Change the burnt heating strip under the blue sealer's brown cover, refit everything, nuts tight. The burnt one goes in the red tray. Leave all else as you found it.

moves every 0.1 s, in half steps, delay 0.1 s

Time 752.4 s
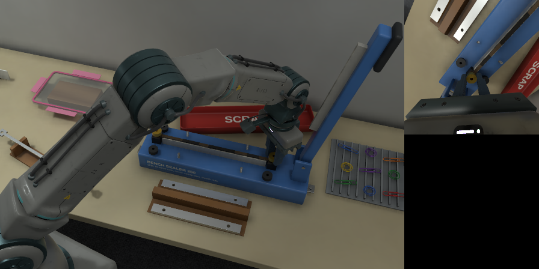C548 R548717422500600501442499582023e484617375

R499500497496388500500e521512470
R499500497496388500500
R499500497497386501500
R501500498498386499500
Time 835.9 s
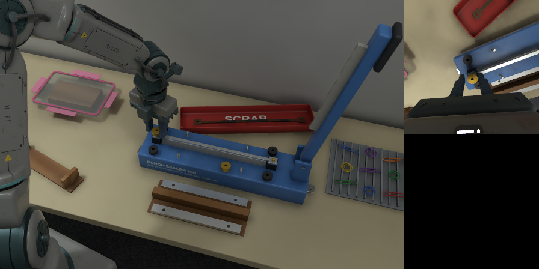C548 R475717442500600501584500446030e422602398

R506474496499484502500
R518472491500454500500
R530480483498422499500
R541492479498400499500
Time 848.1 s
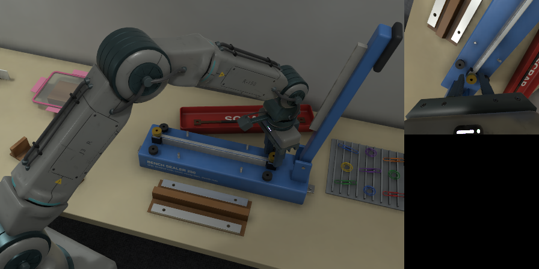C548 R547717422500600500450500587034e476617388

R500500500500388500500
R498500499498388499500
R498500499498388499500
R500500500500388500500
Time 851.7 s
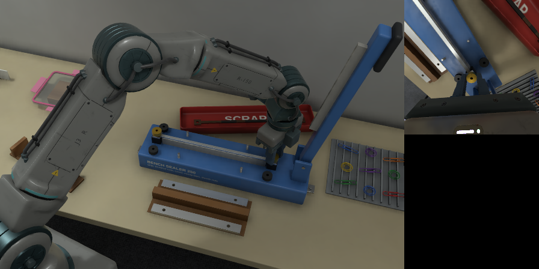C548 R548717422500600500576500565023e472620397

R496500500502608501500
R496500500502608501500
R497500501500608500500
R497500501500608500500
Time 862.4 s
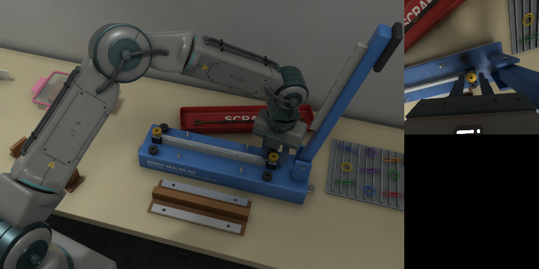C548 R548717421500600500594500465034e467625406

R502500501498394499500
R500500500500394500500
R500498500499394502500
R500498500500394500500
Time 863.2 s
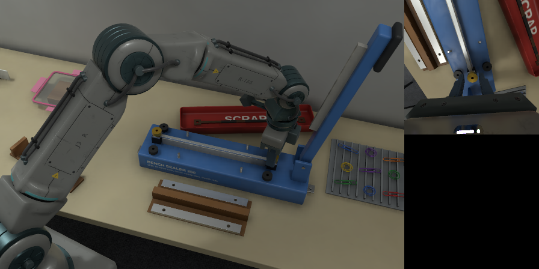C548 R548717422500600500535500594034e473618394

R502500501499394502500
R500500500500394500500
R500500500500394500500
R500500500498394499500
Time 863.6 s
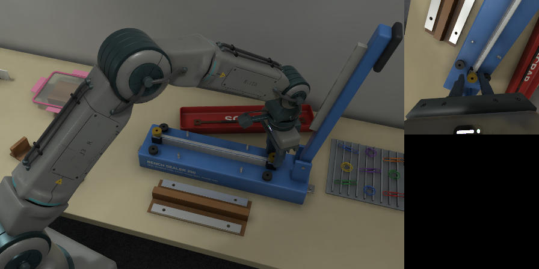C548 R548717422500600500459500591034e476617389

R500500500497394501500
R500500500497394501500
R500500500500394500500
R500500500500394500500
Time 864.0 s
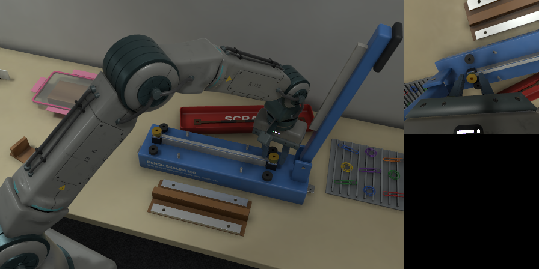C548 R548717422500600500407500536034e479617383

R500500500499394502500
R500500500497394501500
R500500500498394499500
R498500499500392500500
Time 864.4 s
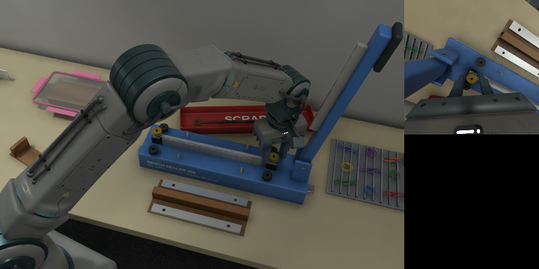C548 R548717422500600500405500469034e483617378

R500500500500416500500
R500500500500458500500
hold
hold
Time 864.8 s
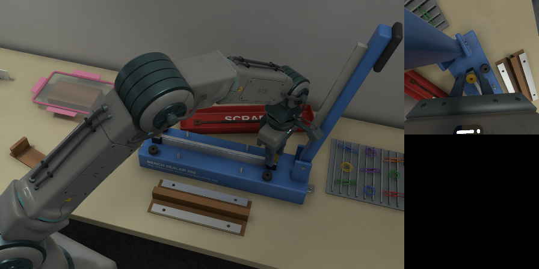C548 R548717422500600500438500422034e485617373

hold
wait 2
R499502502
hold
hold
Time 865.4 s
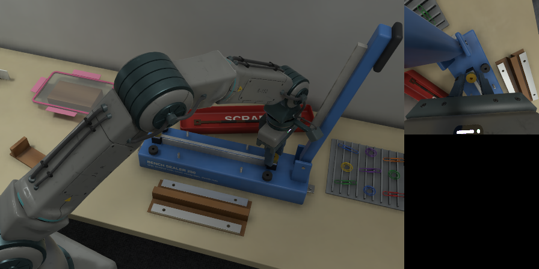C548 R548717422500600500437500422034e485617374

hold
R500500500500500500466
hold
hold
hold
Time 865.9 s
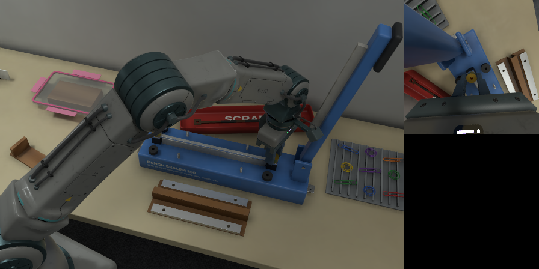C548 R548717422500600500437500422024e485617374

R501500498500508500500
R501500498500544500500
R501500498500582500500
R501500498500602500500
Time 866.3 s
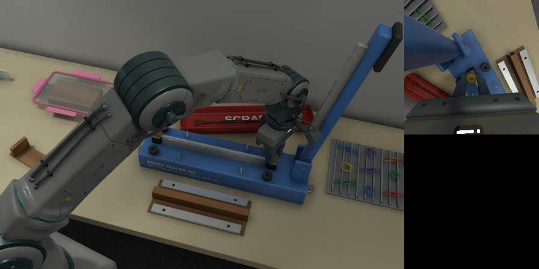C548 R548717422500600500428500431024e484617375

R501500498502606501500
R501500498502606501500
R499500497500606500500
R499500497500608500500
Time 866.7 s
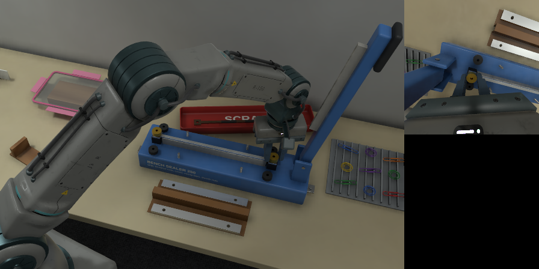C548 R548717422500600501400500500024e481617380

R499500497500608500500e480500535
R499500497500606500500
R499500497500606500500
R499500497500606500500
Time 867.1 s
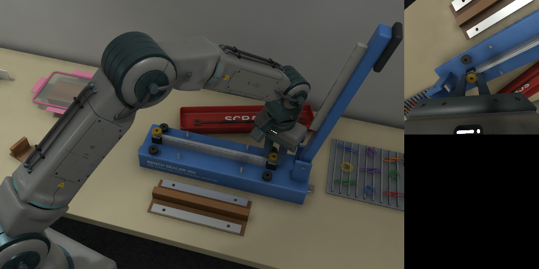C548 R548717422500600500429500571024e478617386

R499500497500606500500
R499500497500606500500
R499500497500608500500
R499500497500608500500
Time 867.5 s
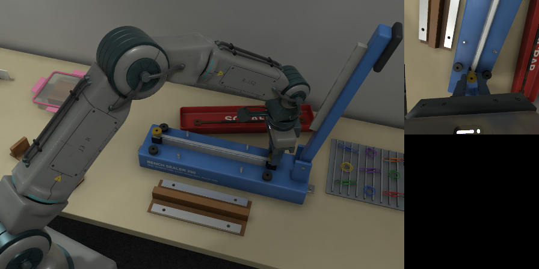C548 R548717422500600500499500600024e474618392

R499500497501606498500
R499500497501606498500
R499500497503606499500
R499500497502606501500
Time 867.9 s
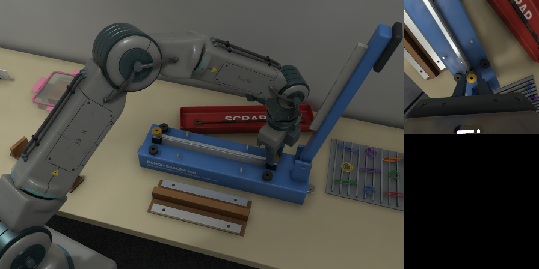C548 R548717422500600500570500571024e471620398

R499500497500606500500
R501500498500608500500
R500500500501608498500
R500502500501608498500
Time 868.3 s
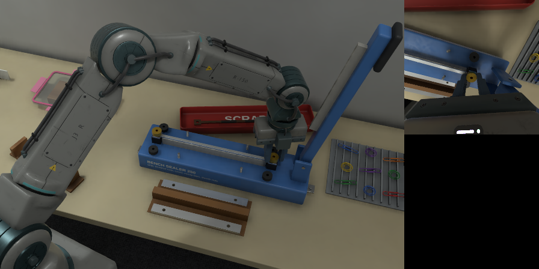C548 R548717421500600500599500512023e469623403

R500502500500602500500
R502502501500566500500
hold
hold
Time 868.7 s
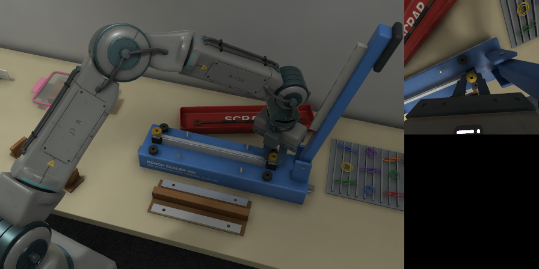C548 R548717422500600500580500441024e467626408

hold
R501500498500532500500
R501500498500556500500
R501500498501544498500
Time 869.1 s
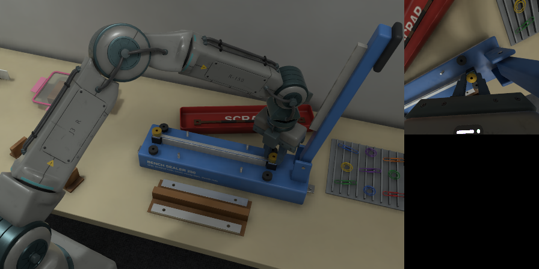C548 R548717422499600500575500433024e466626408

hold
hold
R503500499497500501516
hold
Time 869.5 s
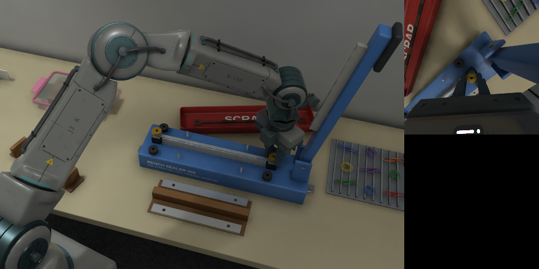C548 R548717422500600501561500420024e466627410

R500502500500500500500
hold
R497498501
R496486500500494500500
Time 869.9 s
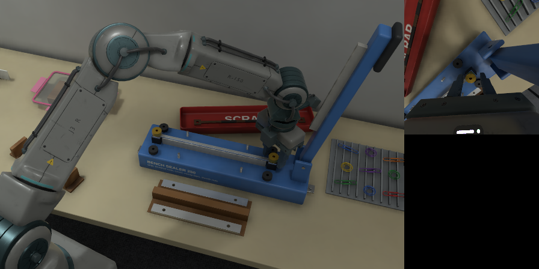C548 R548718421500600500560500420040e466627410

R491474496500486500500
R472472485500458500500
R450482475500428500500
R434490467500406500500
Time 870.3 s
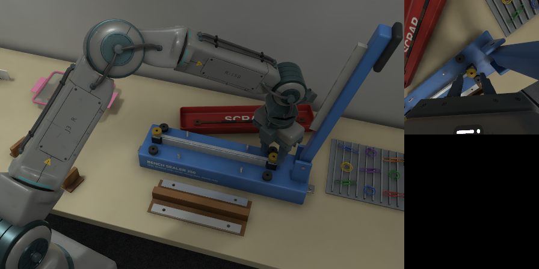C548 R545713420500600500571500430040e463623408

R427496466498396499500
R426500466497392501500
R424502465499392502500
R426500464499392502500
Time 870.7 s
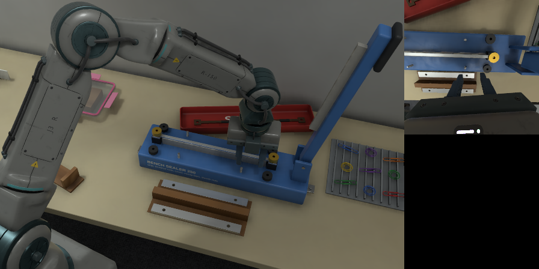C548 R530712413500600500600500495040e455609398

R426500464500392500500
R426500464498392499500
R426502464498396499500
R436510471499408502500
